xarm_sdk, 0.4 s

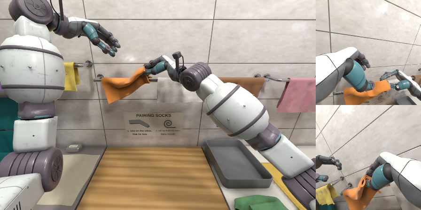R 881 60 1351, 28 91 -31, 90 -14 41, 3, tips 22 43 154, 30 67 156, 6 66 155. L 845 183 1444, 23 -71 -67, -95 0 -32, 52, tips 21 -22 153, 30 -94 155, 6 -95 154. Base. Head 0 22. Camera 223 0 1448, 93 0 -38, 0 -100 0
right.set_servo_cartesian([881.1, 60.0, 1350.7, 126.9, -59.1, 130.1])
right.set_gripper_position(21)
right.move_thumb(21.5, 43.0, 154.1)
right.move_index(29.8, 66.9, 155.9)
right.move_middle(6.0, 65.6, 155.2)
left.set_servo_cartesian([845.1, 182.8, 1444.4, -154.6, -42.2, -107.4])
left.set_gripper_position(371)
left.move_thumb(20.7, -22.1, 153.2)
left.move_index(30.0, -94.2, 154.7)
left.move_middle(5.7, -94.5, 154.4)
base.move(0.0, 0.0, 0.0)
head.move(0.0, 22.0)

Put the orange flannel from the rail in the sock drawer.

right.set_servo_cartesian([850.7, 70.2, 1368.6, 142.2, -54.3, 121.1])
right.set_gripper_position(0)
right.move_thumb(22.6, 56.5, 150.2)
right.move_index(29.1, 56.0, 152.8)
right.move_middle(5.7, 61.1, 153.5)
left.set_servo_cartesian([844.7, 182.8, 1444.7, -154.6, -42.2, -107.4])
left.set_gripper_position(372)
left.move_thumb(20.9, -21.8, 153.2)
left.move_index(30.0, -94.3, 154.7)
left.move_middle(5.7, -94.6, 154.4)
base.move(-0.1, 0.0, 0.0)
